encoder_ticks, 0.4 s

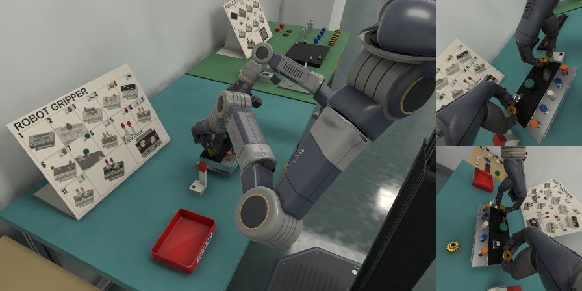R joints -6 18 3 93 29 -89 -52, 472 -83 101, 0 -1 -100, 50 86 0, 16, tips 15 32 124, 24 63 125, 6 62 124, -10 42 56, -22 42 51. L joints 49 44 -92 102 29 -64 27, 472 80 102, -1 0 -100, -90 44 1, 16, tips 15 -31 124, 24 -62 125, 6 -62 125, -10 -42 57, -22 -41 51. Torso joints 674. Base. Camera 125 748 701, 35 -71 -62, -90 -44 1
1975,2252,2088,3111,2377,1035,1461,16,15,32,124,24,63,125,6,62,124,-10,42,56,-22,42,51,2610,2549,998,3214,2374,1319,2359,16,15,-31,124,24,-62,125,6,-62,125,-10,-42,57,-22,-41,51,674,0,0,2048

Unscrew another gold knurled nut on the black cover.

2036,2438,2014,2849,2507,801,1005,1,16,52,117,22,52,121,6,53,121,-11,42,56,-21,41,51,2346,2433,1162,3172,2019,962,2885,2,19,-51,117,23,-53,122,6,-51,121,-11,-43,56,-22,-41,51,674,0,0,2048
